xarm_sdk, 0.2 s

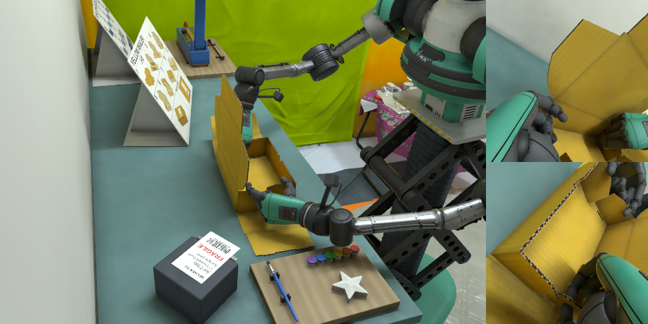R 577 -110 28, 33 -25 -91, 9 97 -24, 0, tips 18 37 105, 19 52 107, 6 46 62, -10 43 56, -22 41 51. L 549 98 67, -5 -98 -17, -100 5 0, 48, tips 20 -3 123, 16 -89 124, 6 -44 74, -10 -41 66, -21 -39 59. Base. Camera 866 864 689, -26 -79 -56, -96 29 4
right.set_servo_cartesian([577.4, -110.4, 27.7, -165.3, 19.9, 179.8])
right.set_gripper_position(0)
right.move_thumb(18.0, 37.1, 105.5)
right.move_index(19.2, 51.8, 107.3)
right.move_middle(6.2, 46.0, 61.9)
right.move_ring(-10.2, 43.1, 56.1)
right.move_little(-21.8, 41.4, 51.2)
left.set_servo_cartesian([548.9, 97.7, 66.5, 179.7, -80.2, -92.8])
left.set_gripper_position(428)
left.move_thumb(20.2, -2.8, 123.2)
left.move_index(15.9, -88.7, 124.4)
left.move_middle(6.3, -43.6, 74.0)
left.move_ring(-9.8, -40.5, 66.1)
left.move_little(-21.0, -38.8, 59.4)
base.move(0.0, 0.0, 0.0)

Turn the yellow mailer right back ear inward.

right.set_servo_cartesian([579.5, -111.3, 26.6, -164.9, 19.7, 179.8])
right.move_thumb(20.0, 50.1, 97.0)
right.move_index(21.2, 42.8, 102.8)
right.move_middle(6.3, 45.5, 62.8)
right.move_ring(-10.4, 43.1, 55.8)
right.move_little(-21.3, 41.3, 51.2)
left.set_servo_cartesian([548.6, 95.8, 59.8, 177.3, -80.0, -91.1])
left.set_gripper_position(424)
left.move_thumb(13.2, -3.2, 122.2)
left.move_index(14.9, -89.4, 124.8)
left.move_middle(6.3, -43.6, 74.1)
left.move_ring(-9.9, -40.3, 66.3)
left.move_little(-21.6, -38.7, 59.4)
